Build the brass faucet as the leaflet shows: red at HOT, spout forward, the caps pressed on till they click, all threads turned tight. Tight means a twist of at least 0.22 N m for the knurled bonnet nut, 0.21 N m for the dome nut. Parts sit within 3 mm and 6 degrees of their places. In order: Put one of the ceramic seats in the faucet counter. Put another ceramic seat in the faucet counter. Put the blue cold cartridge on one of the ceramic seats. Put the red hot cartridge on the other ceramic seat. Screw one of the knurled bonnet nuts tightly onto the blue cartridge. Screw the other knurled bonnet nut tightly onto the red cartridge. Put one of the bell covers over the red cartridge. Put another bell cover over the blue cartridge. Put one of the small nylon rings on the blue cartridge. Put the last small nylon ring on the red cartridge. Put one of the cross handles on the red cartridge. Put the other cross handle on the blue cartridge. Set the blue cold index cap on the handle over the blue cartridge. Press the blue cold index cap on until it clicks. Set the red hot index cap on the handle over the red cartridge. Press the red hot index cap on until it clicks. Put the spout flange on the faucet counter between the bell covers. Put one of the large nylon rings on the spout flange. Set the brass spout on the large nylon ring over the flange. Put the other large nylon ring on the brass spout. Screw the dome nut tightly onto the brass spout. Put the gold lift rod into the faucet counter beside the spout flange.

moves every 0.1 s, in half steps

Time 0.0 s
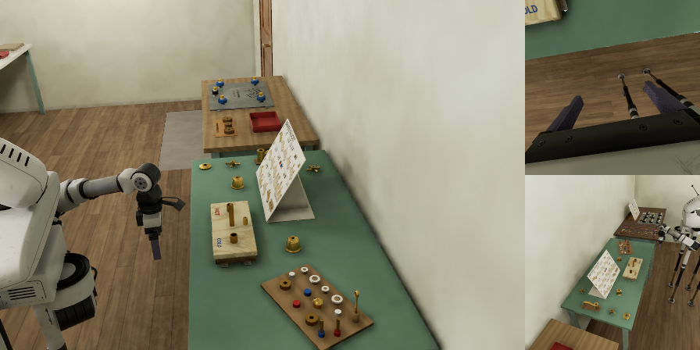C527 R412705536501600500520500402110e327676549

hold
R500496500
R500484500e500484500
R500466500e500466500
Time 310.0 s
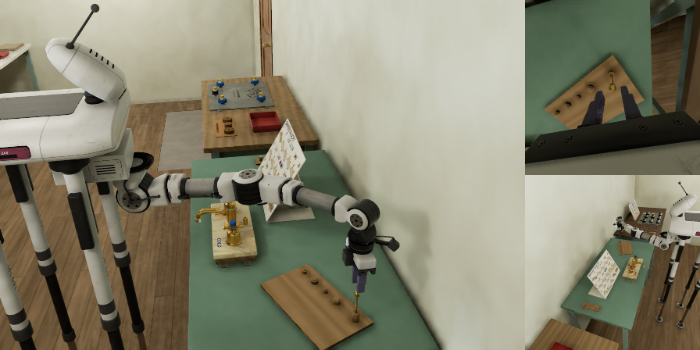C527 R556718500501600499513499401030e483666554

R501554502
R500548500
R500536500
R500524500
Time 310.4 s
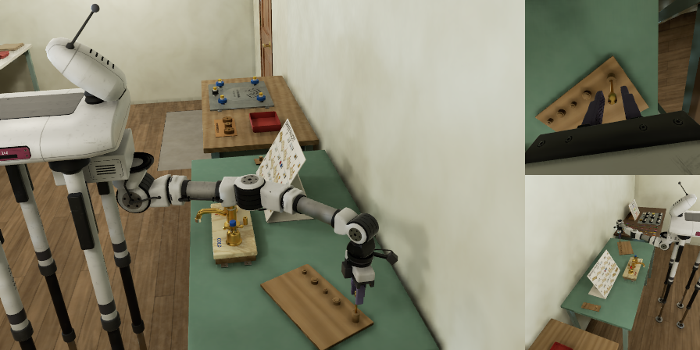C527 R556728500501600499513499401030e483671555

R501512502
hold
hold
R500500500500500500470
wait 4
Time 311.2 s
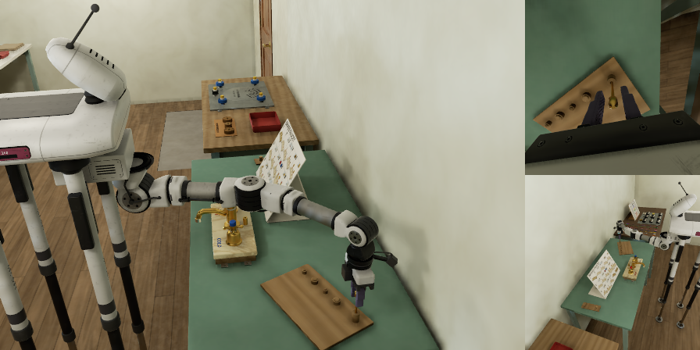C527 R556730500501600499514499401030e483672555

hold
hold
hold
hold
hold
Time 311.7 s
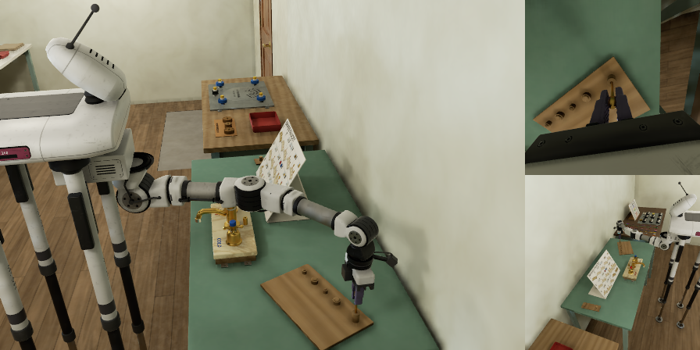C527 R556730500501600499514499401013e483672555

R500470500
R497440502
R484426523
R468434549
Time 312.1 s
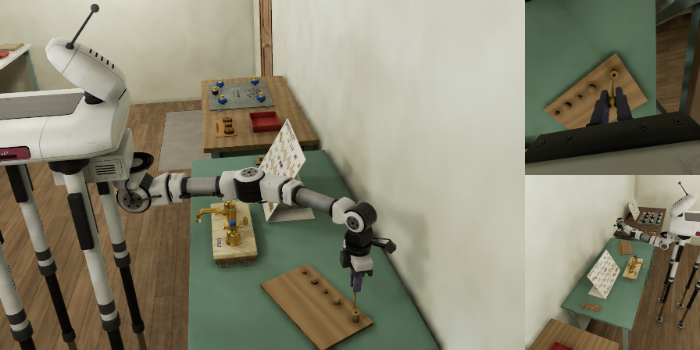C527 R554718503501600499514499401013e483667559

R456456573
R444478588
R439492594
R437494595
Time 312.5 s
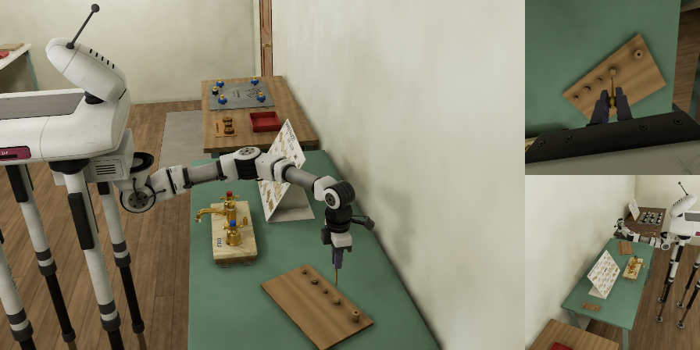C527 R544713519502600499514498401013e482662586

R437496595
R439494594501502502500
R439494594
R439494594e449504597
